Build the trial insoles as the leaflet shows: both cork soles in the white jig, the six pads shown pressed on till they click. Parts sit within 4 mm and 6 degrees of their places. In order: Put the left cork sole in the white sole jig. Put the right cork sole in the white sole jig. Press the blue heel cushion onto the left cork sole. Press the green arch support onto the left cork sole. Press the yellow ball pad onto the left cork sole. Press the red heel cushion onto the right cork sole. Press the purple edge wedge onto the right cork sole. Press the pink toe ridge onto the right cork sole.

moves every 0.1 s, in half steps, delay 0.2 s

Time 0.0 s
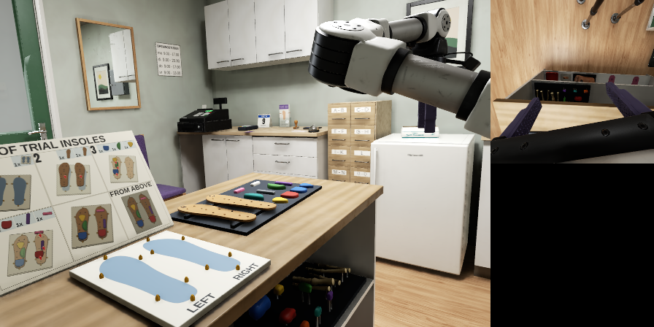C510 R607523455500600501466501406110e541485397

hold
B504498497
B513494488
B525487477
B537480466
B546475458
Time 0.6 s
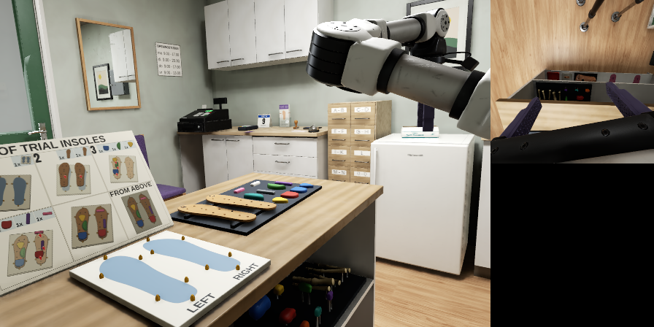C510 R608523458500600501463501407110e540485400

B551473453
B553472452
B551472452
B547474456
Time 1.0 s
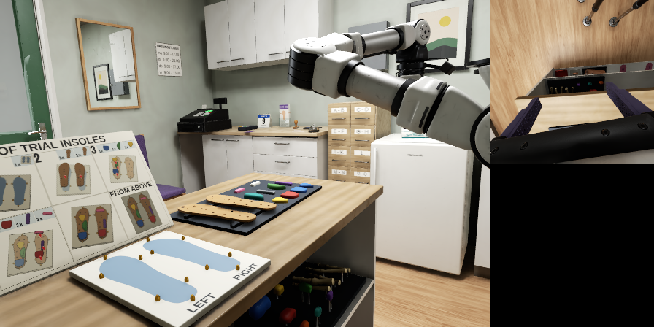C510 R610523483500600501452501412110e536485431

B540478462
B531484472
B519490482
hold
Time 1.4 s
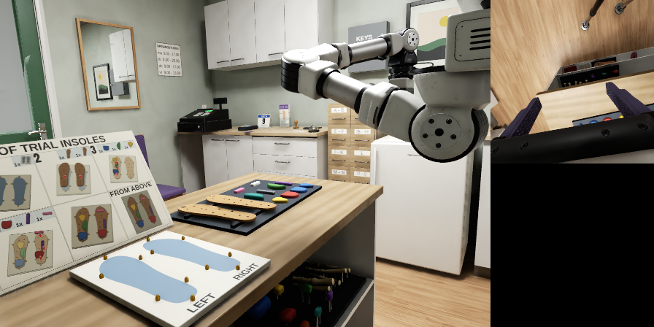C510 R615524507500600500441500419110e535485466

hold
hold
hold
hold
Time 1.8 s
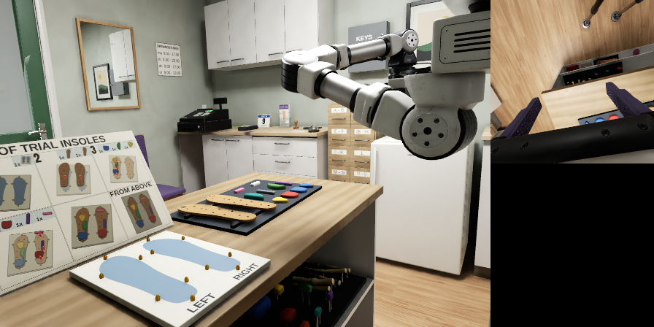C510 R617523510500600501439500421110e536485474

hold
hold
R481506498500486500466
R460512497500468500500
R437518496500452500500
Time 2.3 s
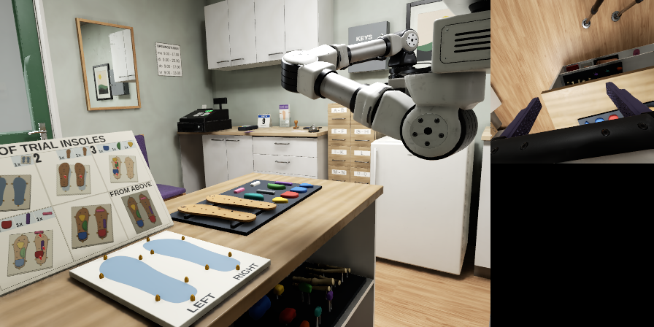C510 R617523510500600501439501421110e536485474

R421524494500438500500
R404530493500426500500
R396532493500418500500
R393532492500416500500
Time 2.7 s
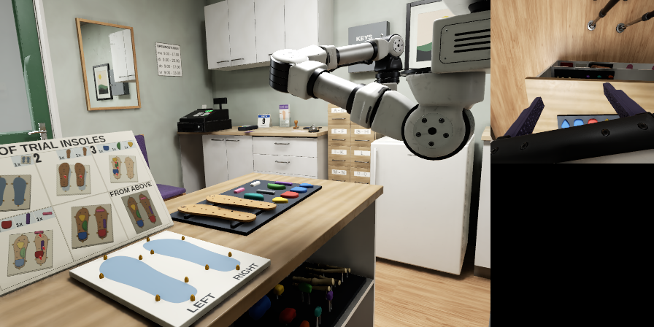C510 R604527509500600501470501405094e527485465

R393532492500416500500
R396532493500416500500
R394534493498418500500e467506426
R393536492498418500500e463536437
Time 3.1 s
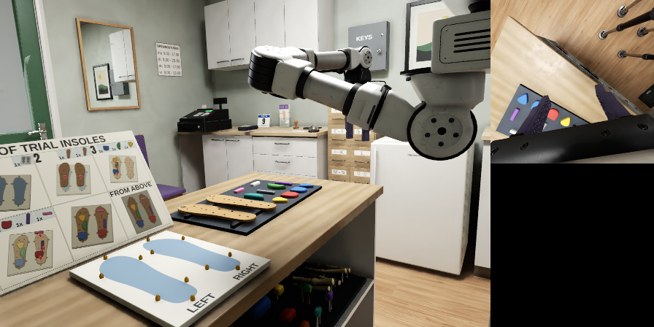C510 R581535508500600501532501405076e514485447

R395536491500416500500e468538440
R396536493500416502500
R396536493500418502500
R396538493500418502500
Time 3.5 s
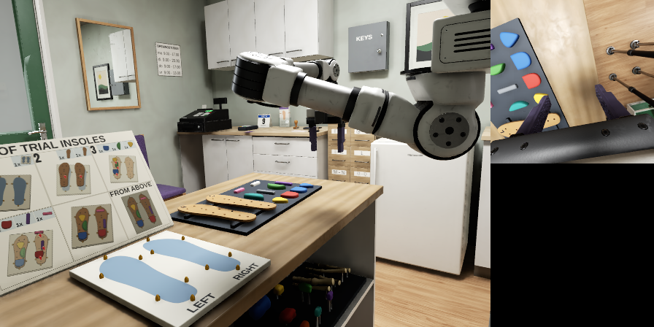C510 R557542506501600500582500443076e506490432

R396540493500418500500
R398540493500420500500
R398542493500420502500
R398546493500420502500
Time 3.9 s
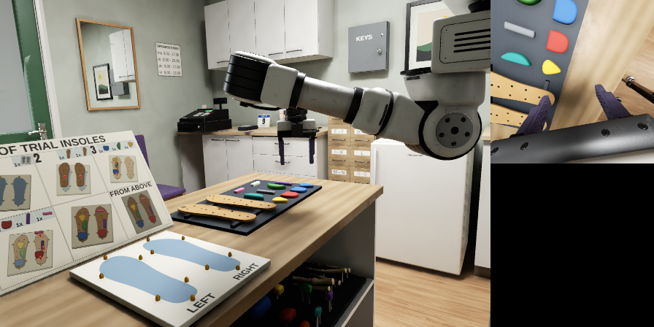C510 R534551505500600500600500503076e504491420

R402548492500422500500
R410550492498430500500
R425550495500442500500
R448546497500460502500
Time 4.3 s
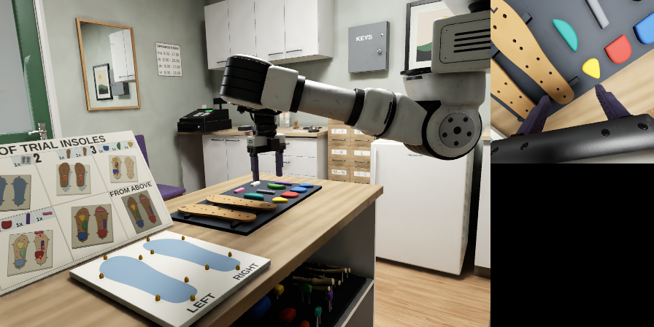C510 R512561503500600500580500560076e502494414

R471538498500476502500
R490522500
hold
hold
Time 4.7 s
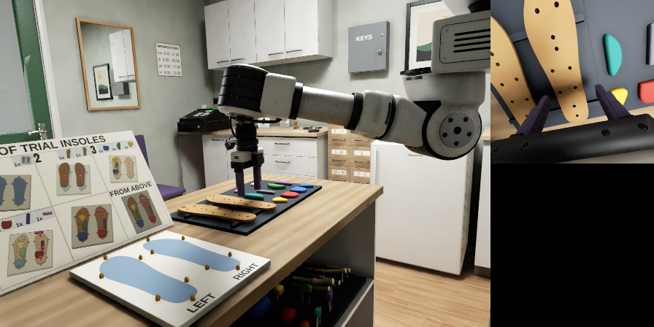C510 R500571503500600500556500583076e501498414

R500498500
R500498500500500500500
R500500500
R500502498
R499506494
R498512492
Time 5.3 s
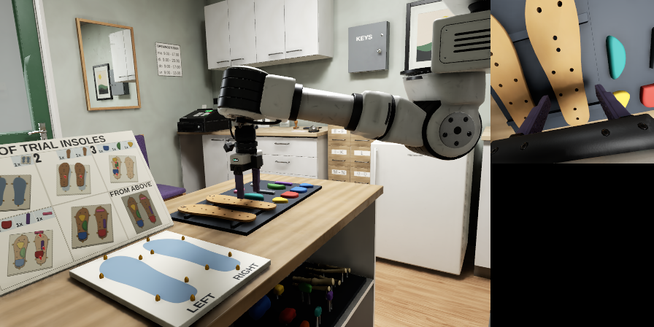C510 R500571503500600500555500583076e501499414

R498518492
R499520494
R500522498
R500522500
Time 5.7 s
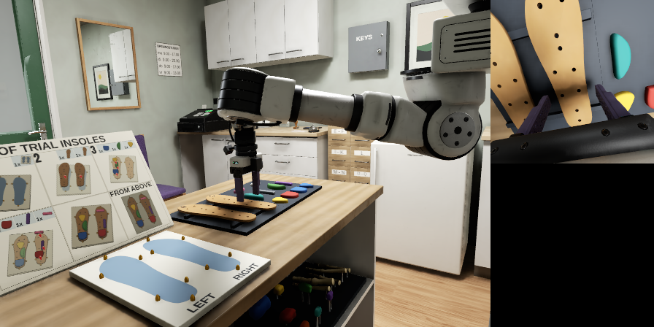C510 R499574501500600500556500583076e501500412

R500516500
R500508500
hold
hold
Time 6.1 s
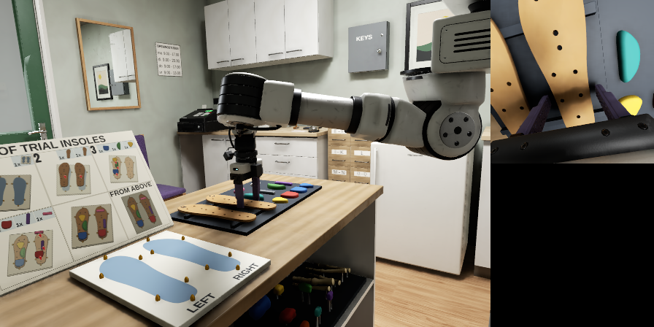C510 R499578501500600500556500583076e501502413

R500500500500500500472
hold
hold
hold
hold
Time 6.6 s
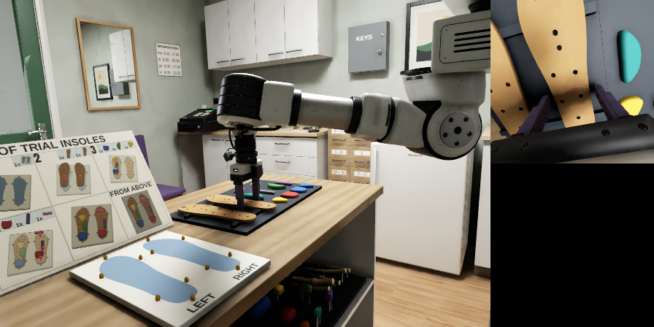C510 R499579501500600500556500583067e501502413

hold
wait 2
R500482498
R499464494
R492458467e504484462
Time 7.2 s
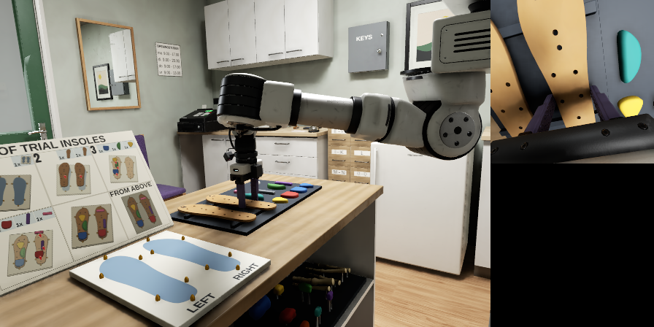C510 R499578501500600500556500583060e501502413

R484464438
R475472416
R472480406
R469486402500502500500
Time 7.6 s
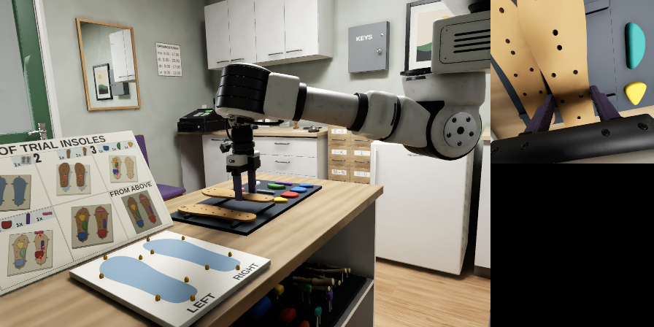C510 R496570492500600500556500583060e501498405

R465490401
R463494400
R463494402
R463496402498502500500
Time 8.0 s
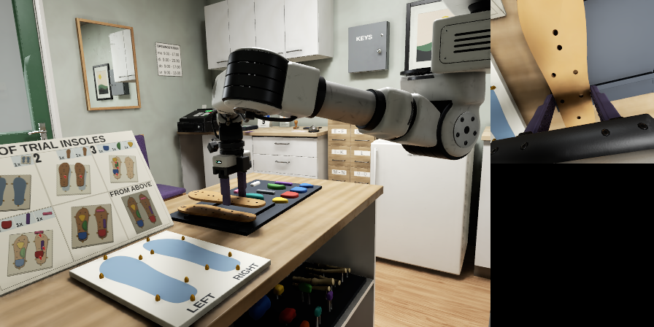C510 R489567470500600501556500583060e506496384

R461496402
R461498402500502498500
R461500402
R459502403500502500500
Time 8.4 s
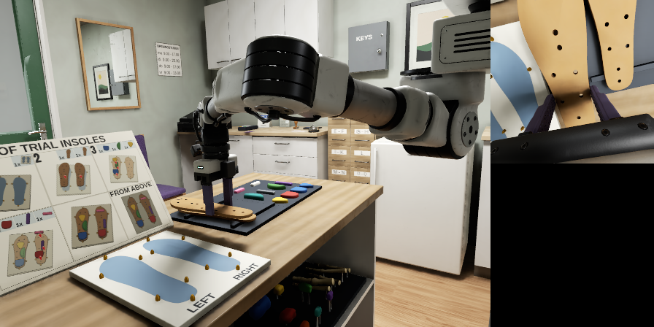C510 R481566448500600500557500582060e513495367

R457502403
R457504403
R457506403
R457508403
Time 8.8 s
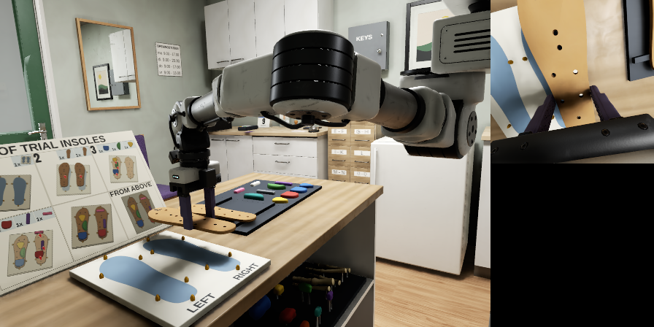C510 R471566427500600500558500581060e521497354

R458510405500502500500
R462512412
R466516424498502502500
R474520442
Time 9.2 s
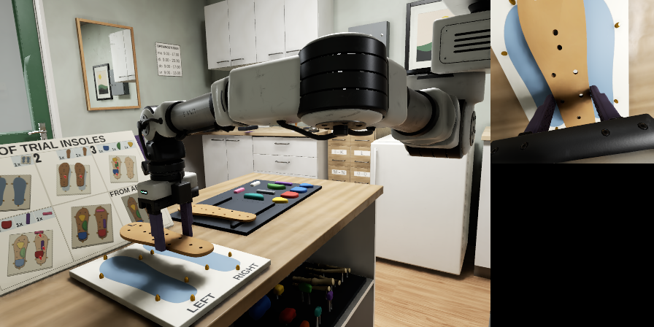C510 R462568406501600501559499581060e528499346

R483520463
R492512483500500500500
R497504495
hold
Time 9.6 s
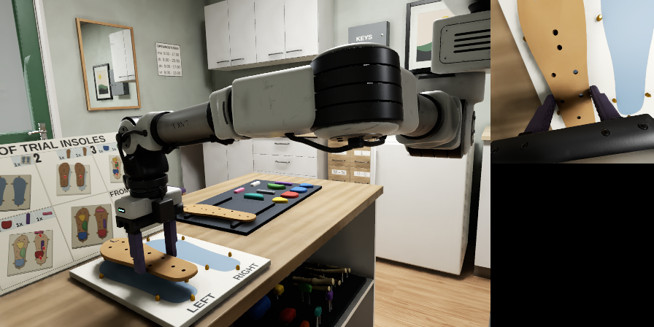C510 R457572395500600500560500580060e530502343

hold
R501504496e503510495
R500510492
R500516492500502500500
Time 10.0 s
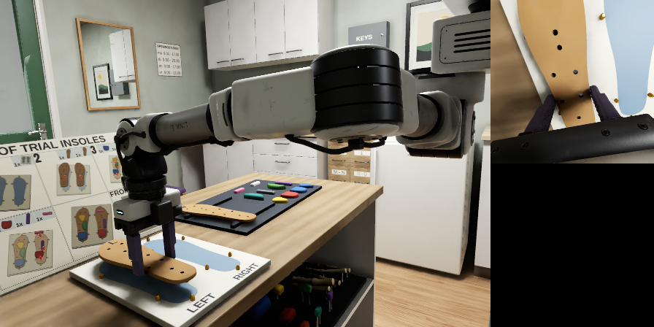C510 R457573395500600500559500580060e530503343

R500520492
R501520496
R500520498
R500518500
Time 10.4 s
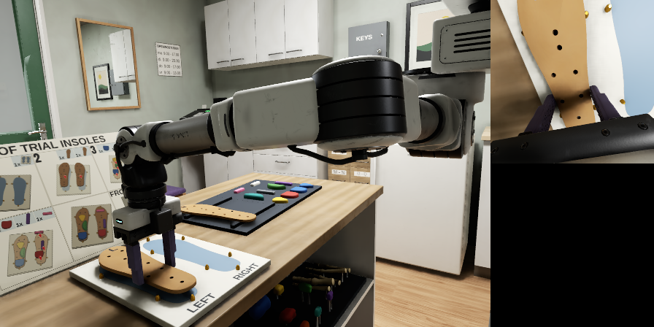C510 R457577393500600500560500580060e530505342

R500514500
hold
hold
hold
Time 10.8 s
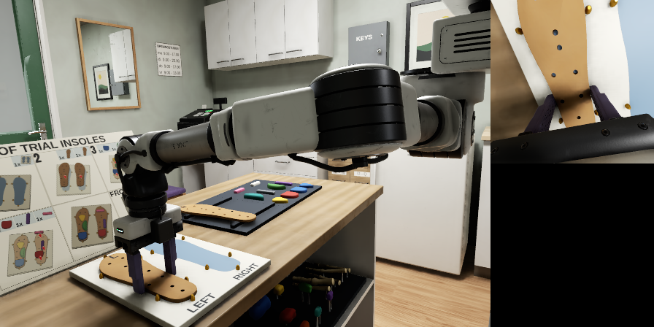C510 R457580393500600500560500580060e530507342

hold
R500502500500500500511
hold
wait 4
R500490500
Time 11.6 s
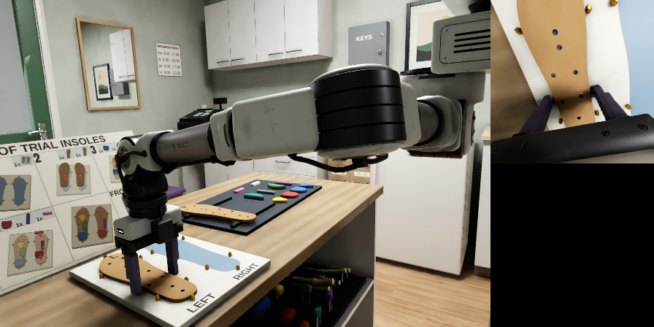C510 R457580393500600500560500580071e530507342

R500472500
R504458516
R512454544
R520460569500498500500
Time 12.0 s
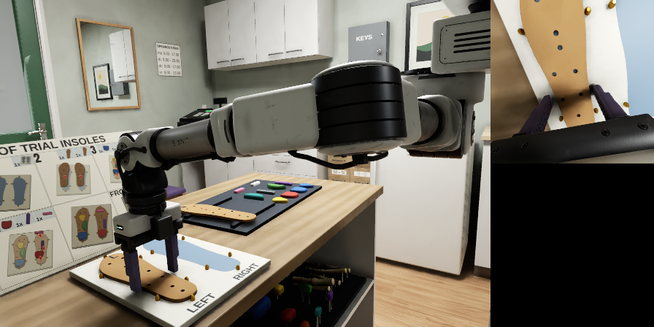C510 R457577393500600500560500580071e530506342

R526468588
R531478598500498500505
R531484602
R531488602500498500500
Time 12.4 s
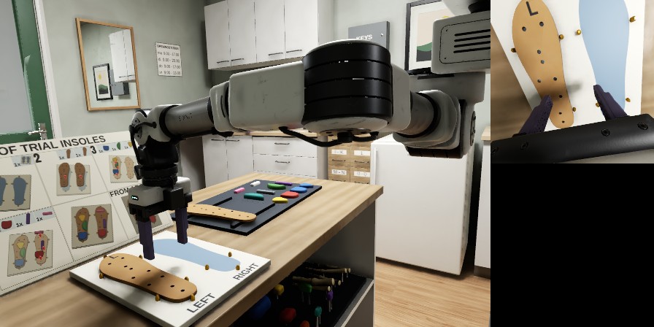C510 R461569406500600500559500580071e527500346

R531492602
R531496602502498500500
R529498602
R529500600500498500500
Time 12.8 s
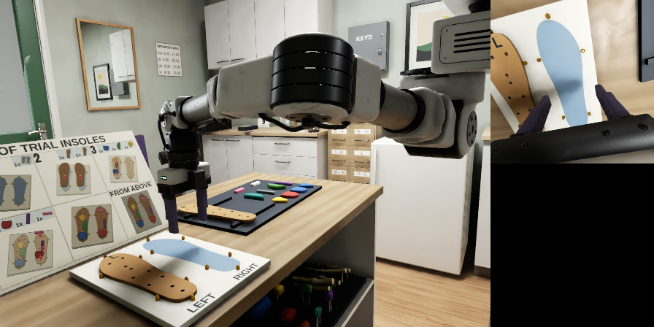C510 R468566429499600499558501581076e520497356

R531502602
R531504602500498500500
R531506602
R530510596502498500500
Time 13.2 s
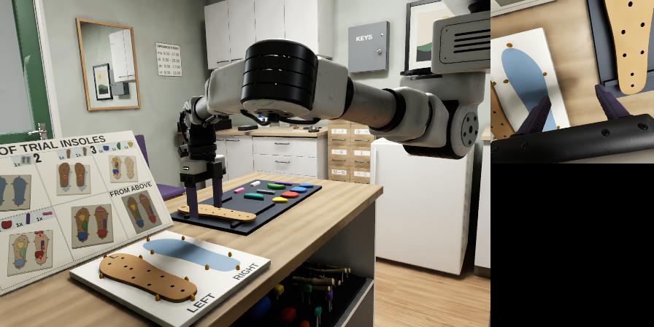C510 R475566451500600500557501582076e512496369

R526514588502498500500
R520520571500498500500
R515524548
R508518527
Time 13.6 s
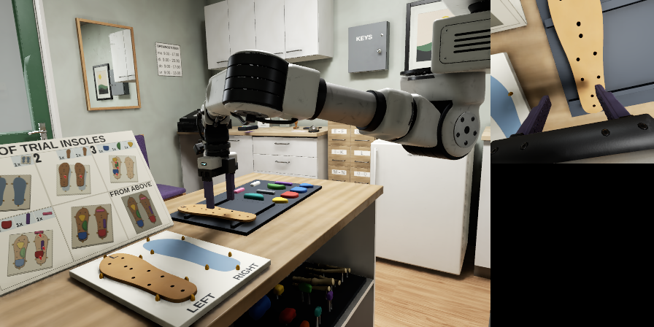C510 R482568472500600500556500583076e505497386

hold
R500502502
hold
hold
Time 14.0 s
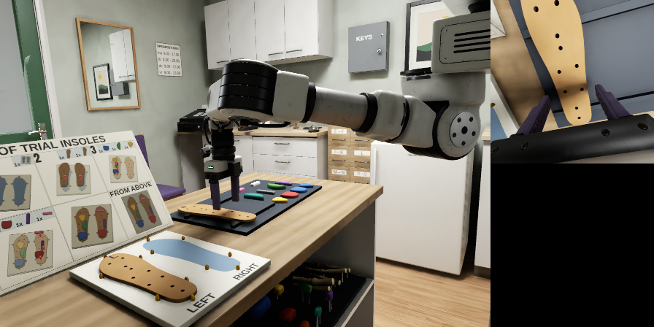C510 R484572479500600500555500583076e503499392

R500512498
R502524498
R502528500
R500526500
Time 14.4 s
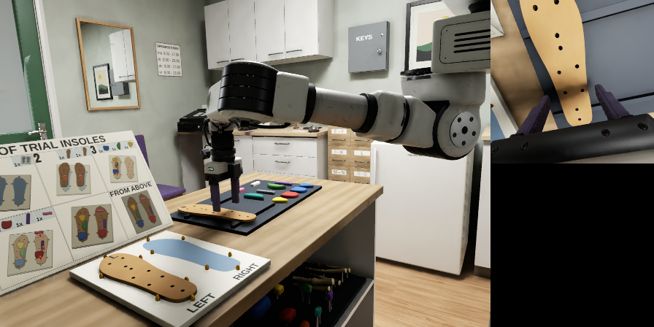C510 R484574479500600500555500583076e503499392

R500518500
R500510500
R500504500
R500502500
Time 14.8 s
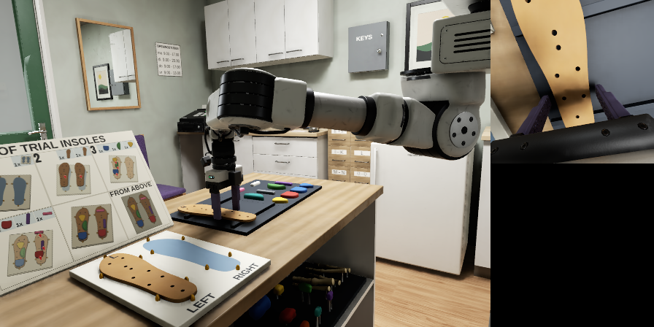C510 R484578479500600500555500583076e502502392

R500500500500500500472
hold
hold
hold
hold
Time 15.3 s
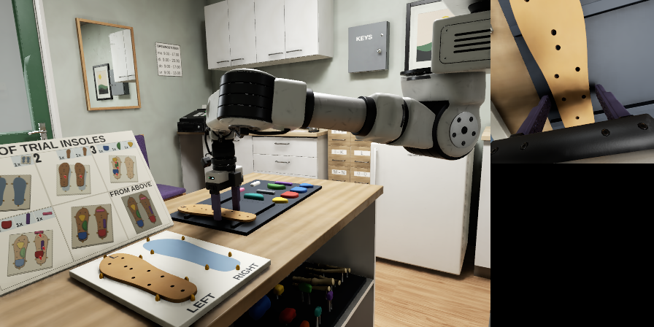C510 R484579479500600500555500583073e502502392

hold
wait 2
R500484500
R501466496
R508456472
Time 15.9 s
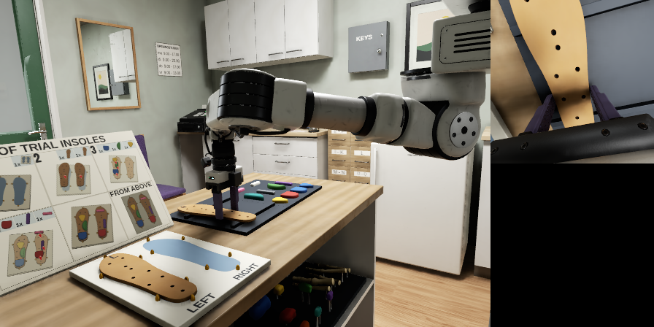C510 R484579479500600500555500583059e502502392

R516458445e520480442
R517466420500502500500
R514478407
R504488401500502498500
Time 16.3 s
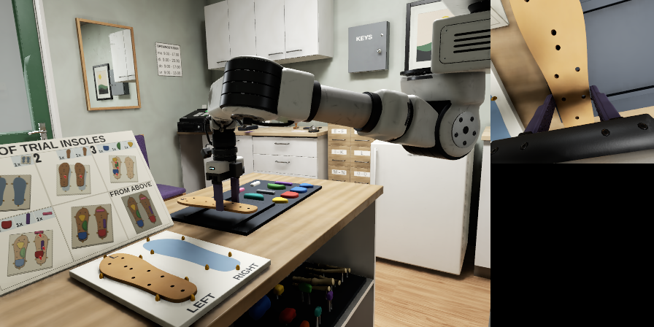C510 R486570473499600500555500583059e505498385

R493492399500504498500
R485496399
R479500400
R474504403500502500500
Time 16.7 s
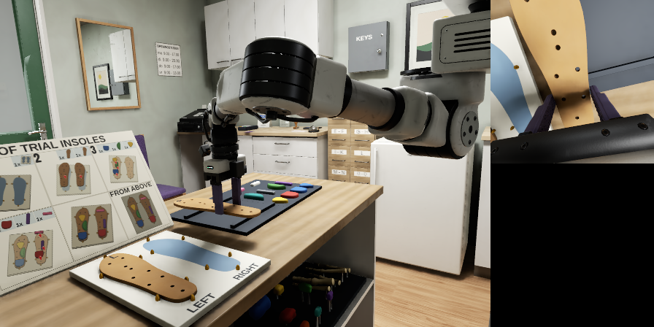C510 R486567451500600500557500582059e514495366

R468510407
R468514413500502500500
R470518425
R475524446498502500500
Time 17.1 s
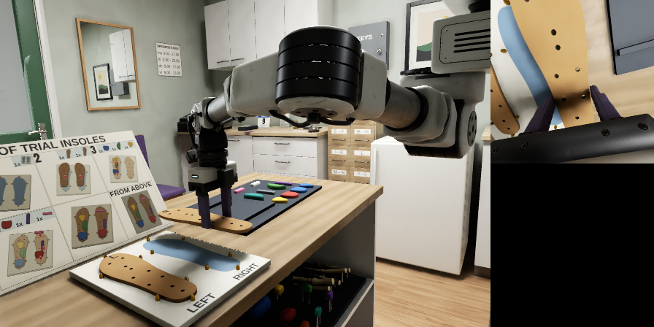C510 R481568430500600500558500581059e524496351

R484524467
R493516485
R497506497500500500500
hold
